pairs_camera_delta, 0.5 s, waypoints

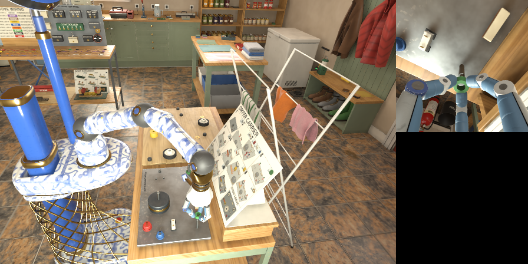R 1 300 888, -5 82 57, 99 -4 15, 17, tips 0 -17 146, 13 8 145, -14 8 145. Base. Camera 837, 4 -83 -56

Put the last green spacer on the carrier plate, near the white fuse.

position x=-1 y=+19 z=+13 rotation rx=+0.2 ry=-0.1 rz=+0.2 grip=-15 thumb thumb_x=+0 thumb_y=+17 thumb_z=-9 index index_x=-18 index_y=-13 index_z=-13 middle middle_x=+19 middle_y=-13 middle_z=-13 | base forward=+0 left=+0 turn_left=+0.0
